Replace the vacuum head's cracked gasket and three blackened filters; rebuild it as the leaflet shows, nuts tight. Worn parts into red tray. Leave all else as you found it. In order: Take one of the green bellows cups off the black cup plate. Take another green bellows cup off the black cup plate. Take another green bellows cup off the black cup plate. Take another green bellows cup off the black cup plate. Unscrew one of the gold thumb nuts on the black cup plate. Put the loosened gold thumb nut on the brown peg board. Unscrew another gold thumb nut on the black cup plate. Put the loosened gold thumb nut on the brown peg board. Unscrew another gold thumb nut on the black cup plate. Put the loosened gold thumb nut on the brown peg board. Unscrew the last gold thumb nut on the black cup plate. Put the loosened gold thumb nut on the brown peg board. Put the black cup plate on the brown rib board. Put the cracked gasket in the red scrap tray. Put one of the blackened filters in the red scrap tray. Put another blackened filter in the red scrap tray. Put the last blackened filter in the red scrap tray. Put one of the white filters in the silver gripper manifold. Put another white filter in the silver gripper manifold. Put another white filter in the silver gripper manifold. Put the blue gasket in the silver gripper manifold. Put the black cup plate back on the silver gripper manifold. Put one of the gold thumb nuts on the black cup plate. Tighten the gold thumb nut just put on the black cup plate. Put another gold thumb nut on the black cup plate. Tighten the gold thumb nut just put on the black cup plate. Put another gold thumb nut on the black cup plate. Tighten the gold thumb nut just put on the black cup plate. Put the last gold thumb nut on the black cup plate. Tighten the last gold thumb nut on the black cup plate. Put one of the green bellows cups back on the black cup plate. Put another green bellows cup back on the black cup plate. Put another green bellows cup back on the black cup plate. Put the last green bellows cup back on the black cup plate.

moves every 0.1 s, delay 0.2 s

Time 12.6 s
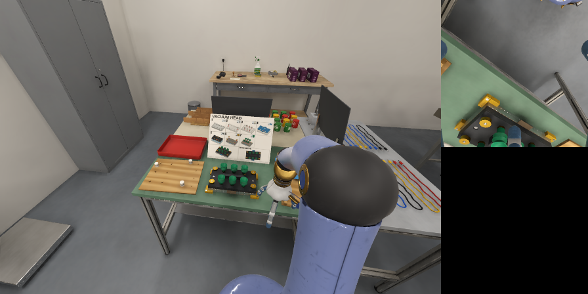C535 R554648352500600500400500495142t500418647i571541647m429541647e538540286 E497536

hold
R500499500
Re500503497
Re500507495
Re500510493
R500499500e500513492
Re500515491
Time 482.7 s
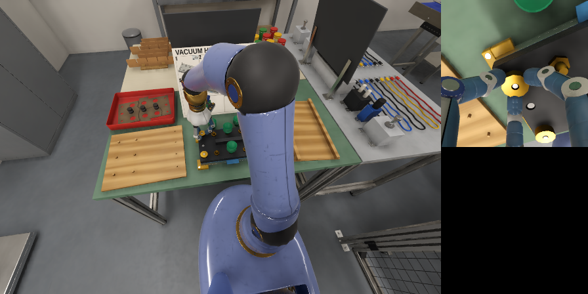C557 R481645360500600500568500426023t500481646i517510646m483510647e514538300 E491557

R500500500500483499500t500498500i501501500m499501500
R500500500500467500500t500498500i502500500m499501500
R500500500500452500500t500497500i502500499m498502499
R500500500500445500500t500496500i504501499m496503499
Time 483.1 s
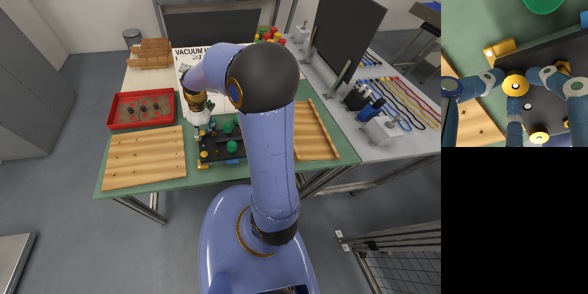C557 R481644360501600500581499441028t500479646i519512647m481511647e515538301 E491557

R500500500500444500500m497502499
R501500500500443500500i502502500m498501500
R501500500500444500500
R500500500500444500500e510500506
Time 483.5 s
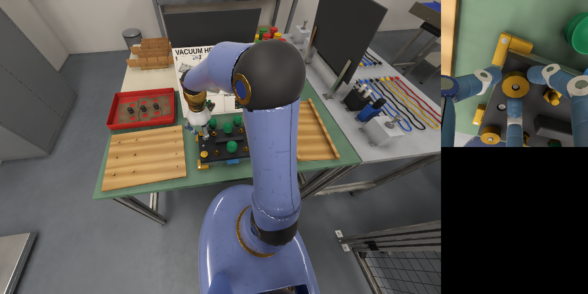C557 R481644360500600500598500520035t500475646i523512646m478513646e518538302 E491557

R500500500500444500500
R501500500500443500500
R500500500500443499500
R500500500500443499500
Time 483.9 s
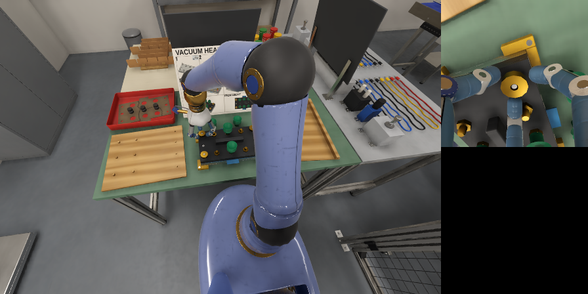C557 R481645360500600500550500587036t500475646i523513646m477513647e522538304 E491557

R500500500500443500500
R501499500500444500500
R500499500500444499500
R500500500500444499500e512504509
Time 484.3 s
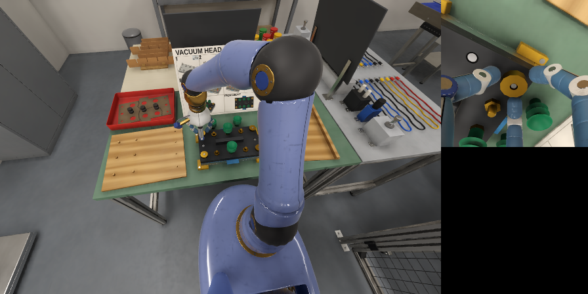C557 R481645360500600501466499594036t500475646i523513646m477513647e525538306 E491557

R500500500499444499500
R501500501499444499500
R500500500500443500500
R501500500500443500500
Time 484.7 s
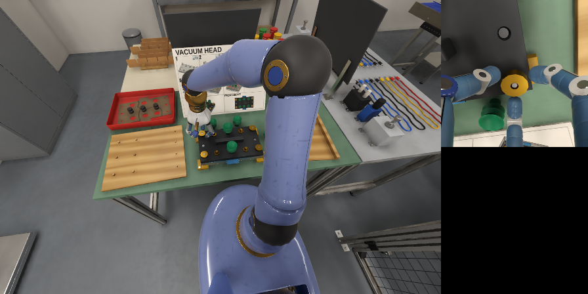C557 R481644360500600500407500538036t500475646i523513646m477513647e530540310 E491557

R501500500500443500500
R500500500500443499500
R500500500500444499500e515509513
R500500500500444500500
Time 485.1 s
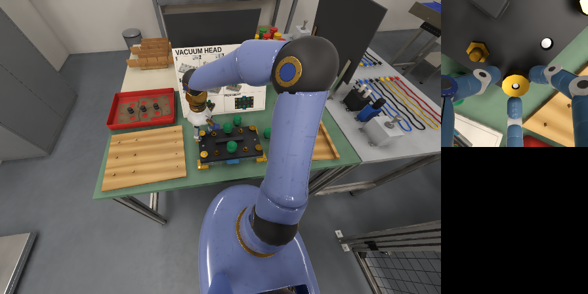C557 R481645360500600500411500454036t500475646i523513646m477513647e535542314 E491557

R500500501500444500500
R500500500500443499500
R500500500500444499500
R500500500499444500500
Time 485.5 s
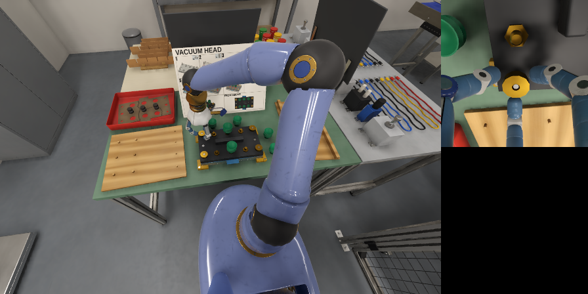C557 R481644360500600500477500403036t500475646i523513646m477513647e542547320 E491557

R501500500499444500500
R501501500500443500500
R500501499500447500500e514518515
R500500500500468500500
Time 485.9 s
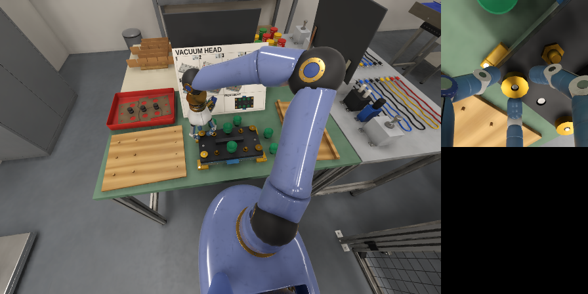C557 R481644360500600499558499419036t500475646i523513646m477513647e549553326 E491557

R500500501500489500500
hold
hold
Rt500502500i498499500m502498500
